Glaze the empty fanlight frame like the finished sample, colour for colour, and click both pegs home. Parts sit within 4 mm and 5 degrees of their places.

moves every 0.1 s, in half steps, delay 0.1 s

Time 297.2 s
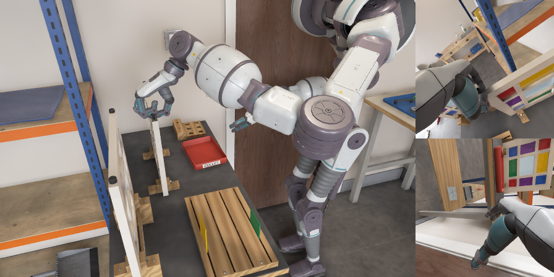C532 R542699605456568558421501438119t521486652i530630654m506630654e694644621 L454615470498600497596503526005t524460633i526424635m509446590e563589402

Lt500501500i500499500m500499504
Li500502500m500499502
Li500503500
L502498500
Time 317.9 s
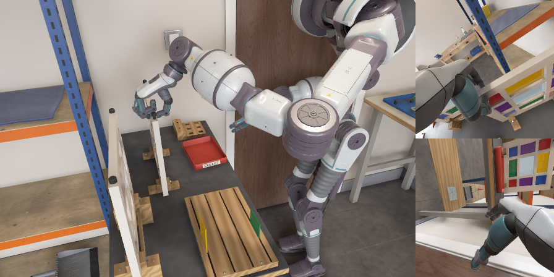C532 R542699605456568558421502438119t521486652i530630654m506630654e694644621 L450620481494600499596506526009t524464633i527426636m508444579e557593407

Lt500505500i499495499m500500501
Lt500509500i499488499m500501506
Lt500506500i499490500m500500507
Lt500501500i500495500m500500507
Lt500497500m500500507
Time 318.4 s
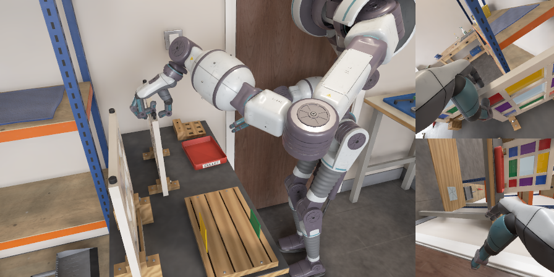C532 R542699605456568558421502438119t521486652i530630654m506630654e694644621 L450620481494600499596506526020t524471633i526415635m508445586e557593407

Lt500497500i500501500m500501506
Lt500498500m500501505
hold
L500494500
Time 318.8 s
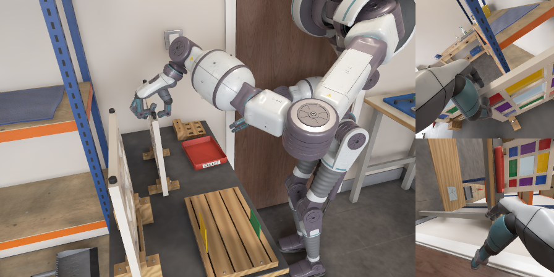C532 R542699605456568558421502438119t521486652i530630654m506630654e694644621 L450620481494600499596506526016t524468633i526416635m508446593e557593407

L500482500
L500466500
L500452500
L500450500
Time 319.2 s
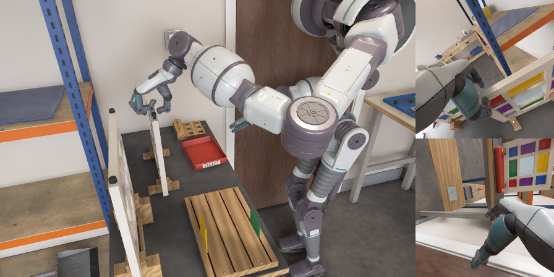C532 R542699605456568558421502438119t521486652i530630654m506630654e694644621 L450614481494600499596506526016t524468633i526416635m508446593e556591407

L500462502
L500476500e494484500
hold
hold
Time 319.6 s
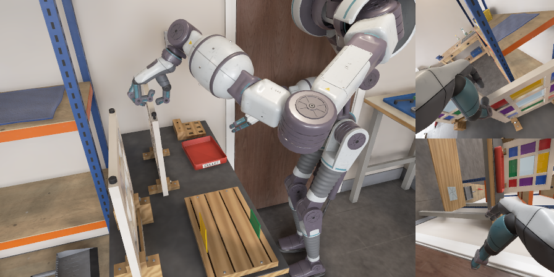C532 R542699605456568558421502438119t521486652i530630654m506630654e694645621 L450608481494600499596506526016t524468633i526416635m508446593e555588407

hold
hold
L500498496t500498500i500503500
L502500490t500496500i500505500
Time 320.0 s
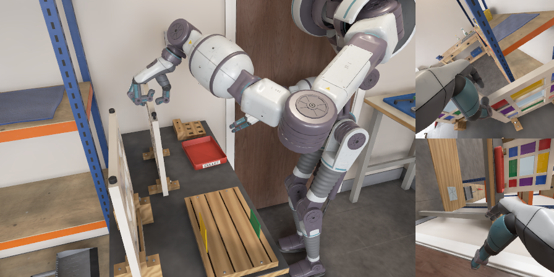C532 R542699605456568558421502438119t521486652i530630654m506630654e694644621 L450608481494600499596506526016t524467633i526417635m508446593e555588407

L504502484
L506502478t500497500i501505500
L508500476t500498500i501505500
L506500478t500498500i501505500
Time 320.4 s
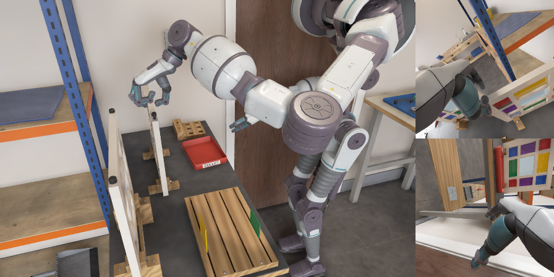C532 R542699605456568558421502438119t521486652i530630654m506630654e694644621 L451608477494600499596506526009t524463633i527423635m508446593e558588405

L506502478t500498500i501505500
L506502478t499497500i500505500
L506500478t500496500i500505500
L506500480t500496500i500505500
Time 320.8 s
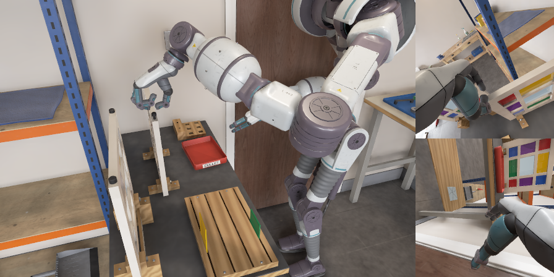C532 R542699605456568558421502438119t521486652i530630654m506630654e694644621 L453608472494600499596506526002t524460633i527429635m508446593e561587402

L504502482t500496500i500505500
L504502486t500496500i501505500
L502500492t500495500
Lt500495500
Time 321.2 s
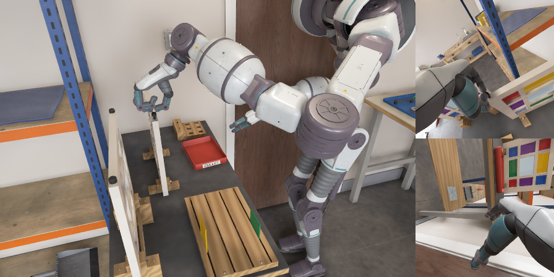C532 R542699605456568558421502438119t521486652i530630654m506630654e694644621 L454609469494600499596506526000t524455634i528435636m508446593e564587400

Lt500495500
Lt500495500
Lt500498498i500503498
Lt500498498i500503498m500500497
Lm500501496
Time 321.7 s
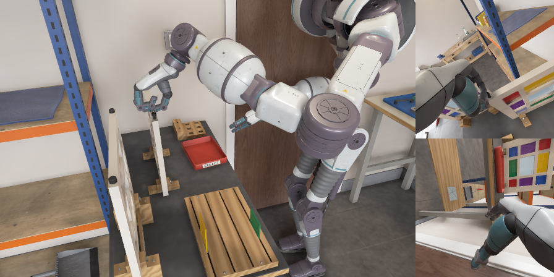C532 R542699605456568558421502438119t521486652i530630654m506630654e694644621 L454608469494600499596506526000t524452634i528435635m508446593e563587400

Li500502499
Lm500500496
L500504502
L500506502m500499497
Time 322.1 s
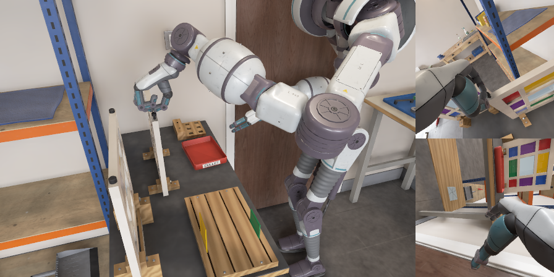C532 R542699605456568558421502438119t521486652i530630654m506630654e694645621 L454608469494600499596506526000t524452633i528435635m509446588e563587400

L500510500
L500512500i500501499
L500516500
L500522500500502498500t501494497i501505498
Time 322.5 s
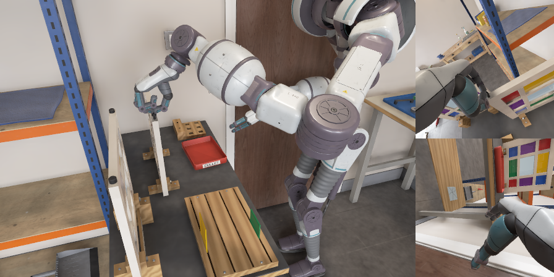C532 R542699605456568558421502438119t521486652i530630654m506630654e694645621 L454610470494600499596506526000t524452633i528435634m509446586e564588400

L500528500t503484492i503515492e504504496
L498530500t505476486i505522486m500500498e504504496
L498528498t505475485i505522485m500500496
L498528498
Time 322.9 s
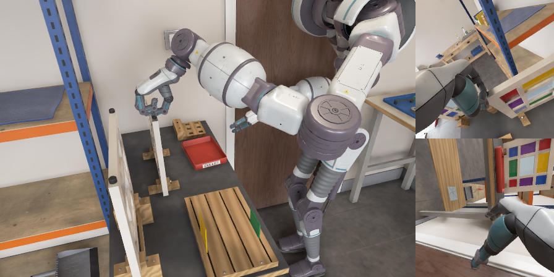C532 R542699605456568558421502438119t521486652i530630654m506630654e694644621 L454613470495600499597505525000t524451632i528437634m509446585e564589400

L498528498m500500496
L498534498m500499497
hold
L498534498m500499498
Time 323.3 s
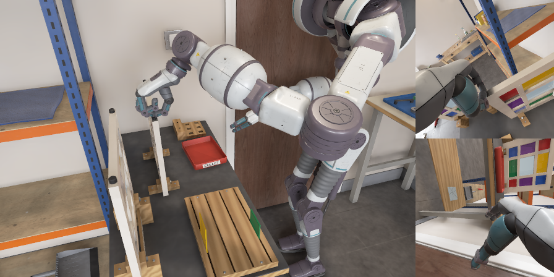C532 R543699605456568558421502438119t521486652i530630654m506630654e694644621 L454614470494600499596506526000t523451632i528437633m509445580e565589400

hold
hold
L498518500
L496500500
L496478504
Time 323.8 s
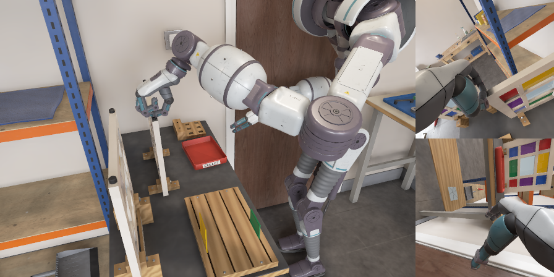C532 R542699605456568558421502438119t521486652i530630654m506630654e694644621 L454613470495600499597505526000t523450632i528437634m509444578e564589400

L494456514i505522484
L489460542t505477486i505520486
L485484568t504478487i504519487m500500501e451496541
L478500590e441502555
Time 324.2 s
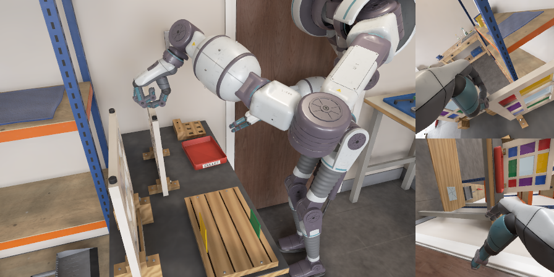C532 R542698605456568558421502438119t521486652i530630654m506630654e694645621 L452607478495600499597505525000t523450633i528437634m509444579e557587405

L472500599500498500500t504480488i504518488e435504565
L472504605t504482489i503516489m500500501e432508573
L474506605m500500502e434508575
L474502605t503483490i503515490m500500499e436504579
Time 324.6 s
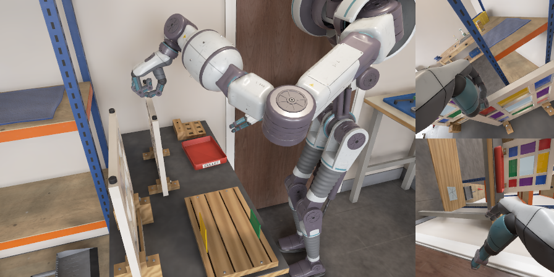C532 R542699605456568558421502439119t521486652i530630654m506630654e694645621 L445607500495600499596505526000t523450633i529437634m509444580e542588420

L474500605t503486491i503512492m500499497e440502581
L474502605t502490493i501509494e444500583
L474504605t502493494i502506495m500499497e448500585
L472502605t502495496i502504497m500499497e452498587
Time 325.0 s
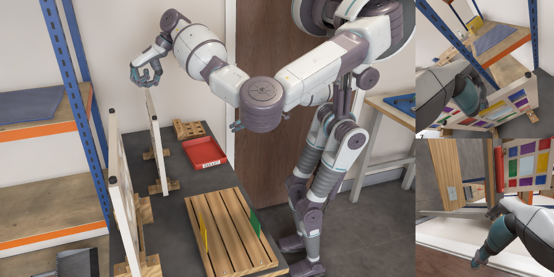C532 R542698605456568558421502439119t521486652i530630654m506630654e694645621 L439607522495600499596505526000t523450632i530437634m509443577e530588438

L474502603t501499498i500500499m500499497e458496587
L476506598t500503500i499496502e464496583
L480508584m500501503e472496573
L485514558m500502506
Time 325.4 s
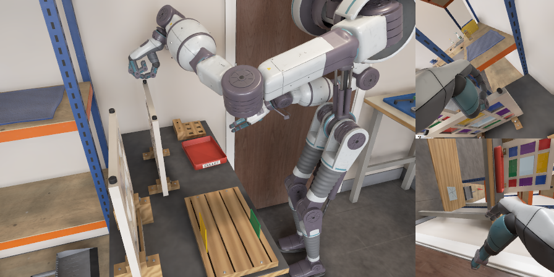C532 R542699605456568558421502439119t521486652i530630654m506630654e694645621 L434608543496600499596505526000t523453632i530434635m509443575e521587456

L491516534t501496498i500504498m500502508
L498516514t502485492i502514491m500502506
L500508502t504476486i504522484m500500503
Lt504479487i505519486m500499497
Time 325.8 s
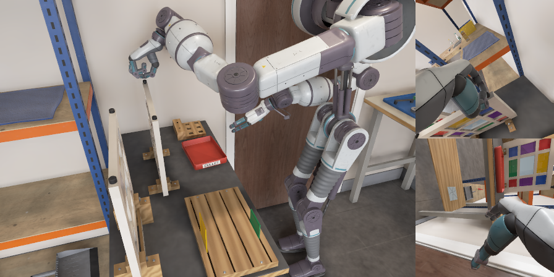C532 R542699605456568558421502438119t521486652i530630654m506630654e694645621 L433610548495600499596505526000t523450630i528436633m509445583e520588461

Lt504484490i505515489m500500496
Lt503488493i504511493m500500497
Lt502492495i503507495m500499497
Lt501497498i502503498m500499497
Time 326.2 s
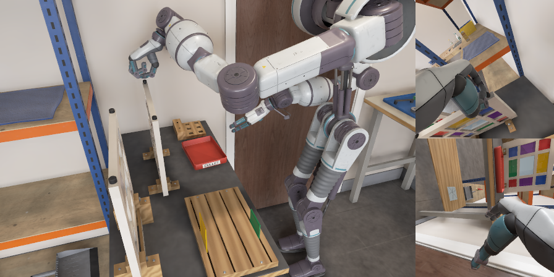C532 R542699605456568558421502438119t521486652i530630654m506630654e694645621 L433610548495600499596505526000t523450630i528436633m509445579e520588460

Lt501501499i502499500m500499497
Lt500506501i498495502m500499497
L500504500m500500502
L500506500m500501505
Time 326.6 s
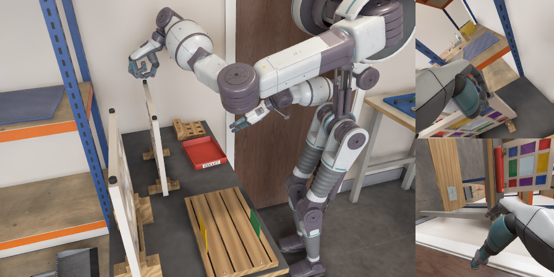C532 R542699605456568558421502438119t521486652i530630654m506630654e694645621 L433610548495600499596505526000t524454631i530432634m509443576e520588460

L500512500t501491496i501508495m500502508
L500516500t500504502i498496501m500502515
L500520500t500501502i498499502
L500518500500500502500t500502503
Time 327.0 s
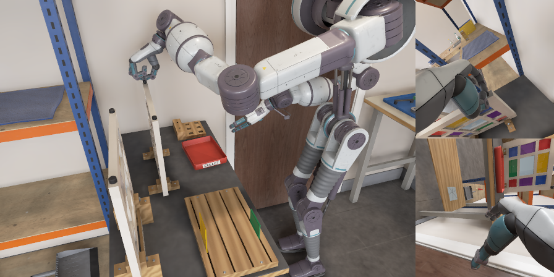C532 R542698605456568558421502438119t521486652i530630654m506630654e694645621 L433612548495600499596505526000t524454631i529433633m509446590e521589460

L500526498
L500534498t500499502i499499503
L498532498t500498501i499500502
L500536498t500499502
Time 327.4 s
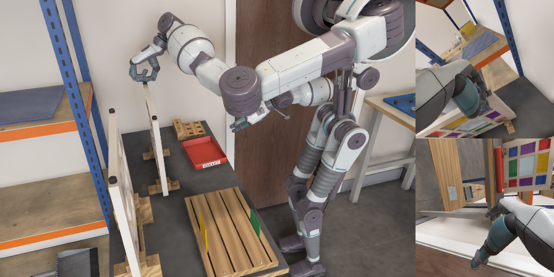C532 R542699605456568558421502438119t521486652i530630654m506630654e694644621 L433614548493600500596507526000t524452631i528434633m509446593e522591460

hold
L498536498
Lt501499502
L498536496i499497502
Lt501500501i499500501
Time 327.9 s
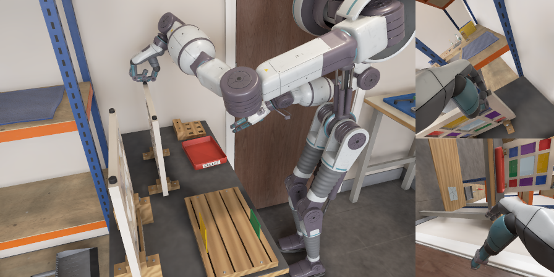C532 R543699605456568558421502438119t521486652i530630654m506630654e694644621 L433614548493600500596507526000t523451631i528433633m509446593e522591460

Lt502491496i501509496m500500497
L496532496t503487495i502514495
L496516496t502496502i500505502
L496498498t499513510i497486509m500500501e496486498
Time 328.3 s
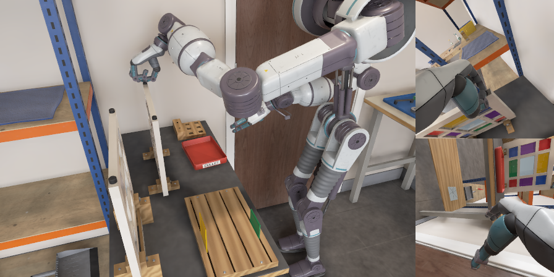C532 R543699605456568558421502438119t521486652i530630654m506630654e694644621 L433614548493600500596507526000t524449629i531435631m509446590e522591460

L496486498t497528512i492468513m500500503
L498476498t496528510i493467511
L506464498t496530508i495477506
L514448498t498513503i498492501
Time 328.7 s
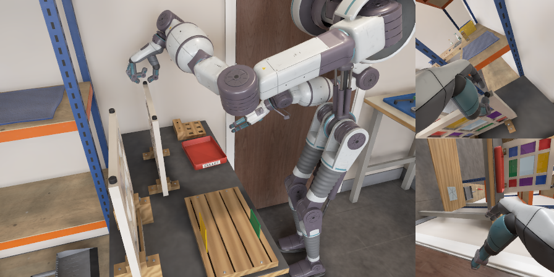C532 R542699605456568558421502438119t521486652i530630654m506630654e694645621 L433611547494600499596506526029t521474641i523405644m509446593e520588460

L536458497t500505501i500499500
L558480497t501499500
L574490494498500500500t502498500e511506470
L586490492498500502500e513506466
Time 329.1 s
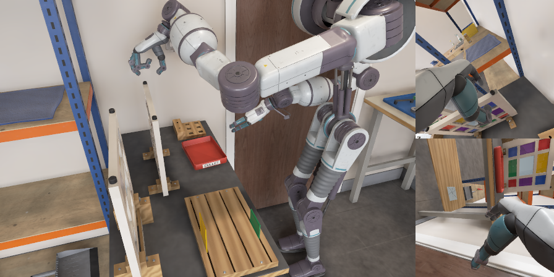C532 R542698605456568558421501438119t521486652i530630654m506630654e694645621 L442602547493600499596507526039t521482643i522401645m509446593e521587456

L592492490t501500500e515510468
L594492492500500500500e515506470
L592490492e509472462
L590492492498500500500e503434454
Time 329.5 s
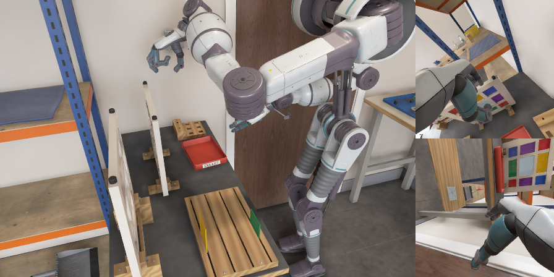C532 R542698605456568558421501438119t521486652i530630654m506630654e694645621 L462600545491600499596509526038t522482643i522402645m509446593e524586448

L586492492e501420456
L578494492e501428464
L558496495500500498500e500446476
L536500497e500466488
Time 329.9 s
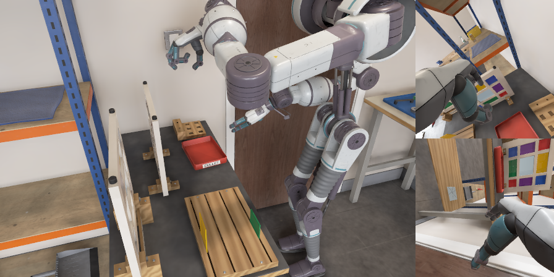C532 R542698605456568558421501438119t521486652i530630654m506630654e694644621 L479598544489599498596511526038t522482643i522402645m509446593e525571440

L516500498
hold
hold
L500502500
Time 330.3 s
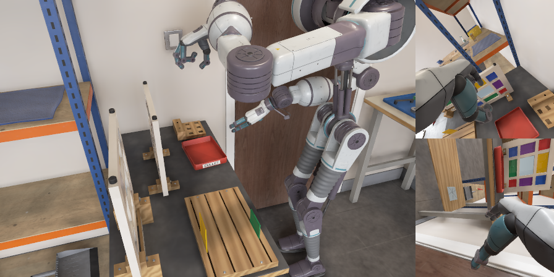C532 R542699605456568558421502438119t521486652i530630654m506630654e694645621 L482597543490599498596510526038t522482643i522402645m509446593e525569439

hold
L502502500
L502504500
hold
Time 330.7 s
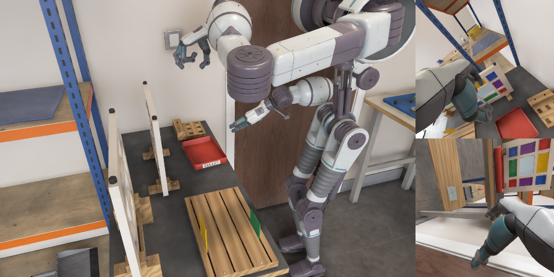C532 R542698605456568558421502438119t521486652i530630654m506630654e694645621 L483598544490599498596510526038t522482643i522402645m509446593e525569439

hold
hold
hold
hold
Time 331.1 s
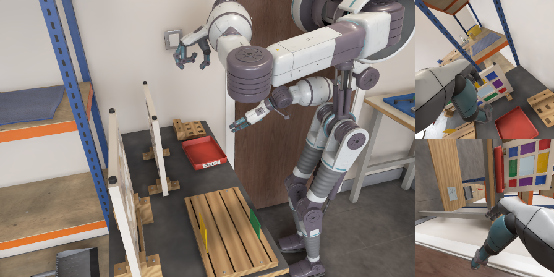C532 R542699605456568558421502438119t521486652i530630654m506630654e694645621 L483598543490599498596510526038t522482643i522402645m509446593e525569439

hold
hold
hold
hold
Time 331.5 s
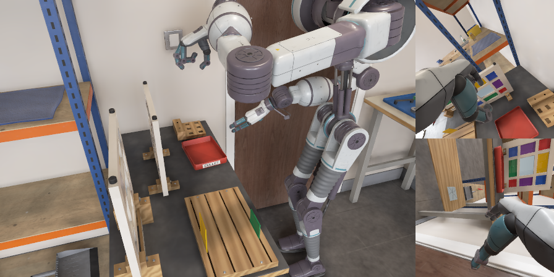C532 R542699605456568558421502438119t521486652i530630654m506630654e694645621 L483598543490599498596510526038t522482643i522402645m509446593e525569439

done
